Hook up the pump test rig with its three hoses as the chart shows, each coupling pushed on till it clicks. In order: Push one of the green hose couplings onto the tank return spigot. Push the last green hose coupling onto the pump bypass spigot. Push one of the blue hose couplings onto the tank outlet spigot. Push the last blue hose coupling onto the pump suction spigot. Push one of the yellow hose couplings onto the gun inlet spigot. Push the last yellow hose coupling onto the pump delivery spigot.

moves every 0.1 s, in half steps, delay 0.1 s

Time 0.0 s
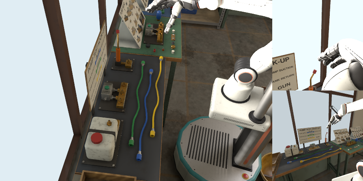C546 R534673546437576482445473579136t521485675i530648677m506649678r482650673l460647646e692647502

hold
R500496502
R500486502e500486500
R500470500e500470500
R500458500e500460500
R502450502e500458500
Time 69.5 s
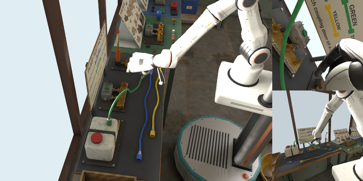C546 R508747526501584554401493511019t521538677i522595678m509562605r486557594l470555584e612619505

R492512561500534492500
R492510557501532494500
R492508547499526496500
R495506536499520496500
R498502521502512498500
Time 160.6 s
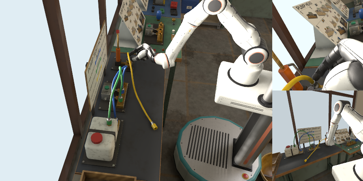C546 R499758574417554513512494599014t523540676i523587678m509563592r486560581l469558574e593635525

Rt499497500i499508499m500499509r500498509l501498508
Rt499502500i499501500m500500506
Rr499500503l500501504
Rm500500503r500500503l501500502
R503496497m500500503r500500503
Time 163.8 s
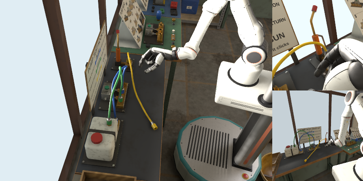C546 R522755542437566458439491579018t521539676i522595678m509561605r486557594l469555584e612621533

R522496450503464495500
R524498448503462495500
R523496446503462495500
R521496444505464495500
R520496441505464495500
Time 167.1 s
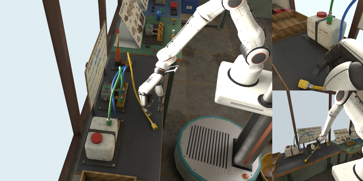C546 R532758463522585452409500458019t521539676i526595678m506562606r486557594l469555584e606623513

R502502498t500502501i499497500
R501506494t501506499i500494498m500500498r500500499l501500499
R500516482t500501500i499499499m499500500r499500500l501500500
R500526469500498500500t500506499i500496499m499500500
R501534465t501514497i502487497m500500496r500501497l500501497
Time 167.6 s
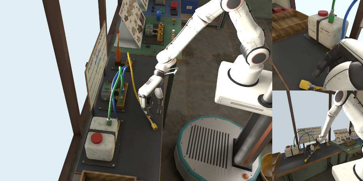C546 R531762459523585452409500457013t522543676i525591677m506562605r485557593l470555584e603625511

R502536471t499498501i499504501m500500501r500500501l500500501
R505536483t499497501i499505501m500500502r500500501
R504532491t499491502i500507502m499500503r500500502
R503524497
R503516497m499500500
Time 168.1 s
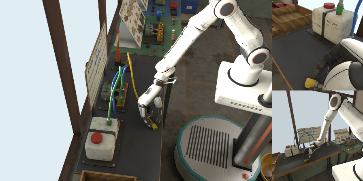C546 R532772454523585452410500457014t521542677i527592678m505562606r486557594l469555585e596631508

R504508499m499500500
R502502500
Rm499500500
Ri501500500m499500500
hold
Rm499500500
Rt500504500i498501500
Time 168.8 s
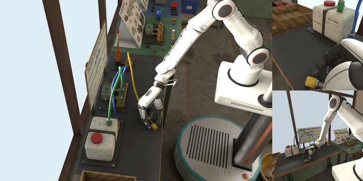C546 R532773454523585452410500457014t521541677i528591678m504562606r486557594l470555585e595632508

Rt500506500i499499500
Rt500506500
Rt500505500m499500500
Rt500505500i501499500
Rt500505500i499499500
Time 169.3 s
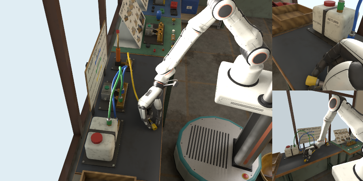C546 R532773454523585452410500457006t522549677i528591678m503562606r486557594l470555585e595632508

Rt500501499i497502499m501500500
Rt501509497i498493497m502500498r500500498l501500498
Rt501517494i499484495m503499495r500500496l501501496
Rt502523492i501478493r500500496
R502498502m502500495r500500496l501501496
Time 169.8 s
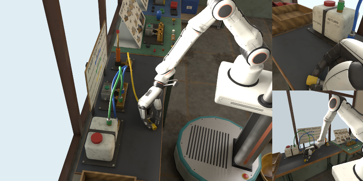C546 R532773454523585452410500457001t520552676i527589677m507561601r486557590l470556581e595632508

Ri500480493m501500495r500500496l501501496
Rt505521492m501500496r500501496
Ri499480493m501500496r500501496l500501497
Rt505523491i500477492m501500496r500501496l500501497
Rt506525491i501476492m501500496r500501496l500501497
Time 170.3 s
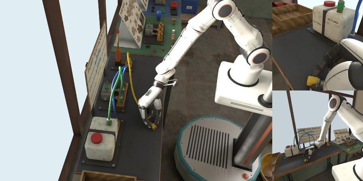C546 R532773454523585452410500457001t519552675i525589677m508561594r486558584l470558576e596632508

Rm501501496r500501496l500501497
Ri502476491r500501497
Rm500502498r499502498
hold
hold
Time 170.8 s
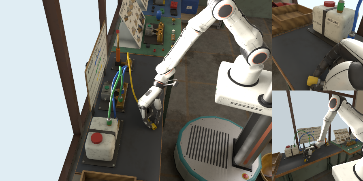C546 R532773454523585452410500457003t519552676i524589677m509563589r486560580l469559573e596632508

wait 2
R502496502
R503484503t504525491r500502499
R501470506500498502500
R494458518500494508500
R488456529499492515500
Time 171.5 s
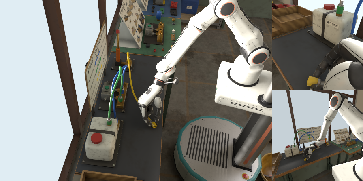C546 R531768455521585452410497456003t518552676i524589677m509563589r486561579l469559573e599628509

R483460545498488521500
R479468556498482527500
R476474558498480529500
R477478556498480529500
R477480554500480531500
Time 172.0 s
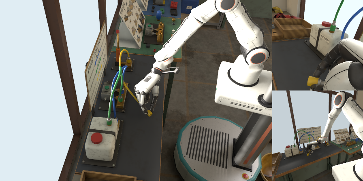C546 R523759471505589454424474441003t518552676i524589677m509563589r486561579l469559573e600627517

R478482552501480533500
R482486549503480532500
R483490546505482532500
R485492544505484532500
R485492544507484531500
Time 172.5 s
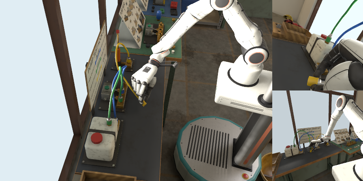C546 R517756482487589457444457429003t518552676i524589677m509563589r486561579l469559573e598630525

R485494544509484531500
R487496544511486532500
R486498542513488532500
R488498541515488532500
R488498541517490531500
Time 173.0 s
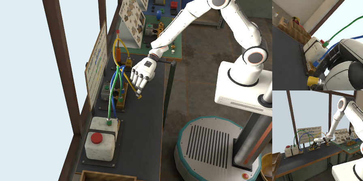C546 R512755494465586464468453418003t518552676i524589677m509563589r486561579l469559573e598631531

R488498541516492529500
R488496539518494529500
R488496539521496530500
R489496537523498530500
R487498535524502528500
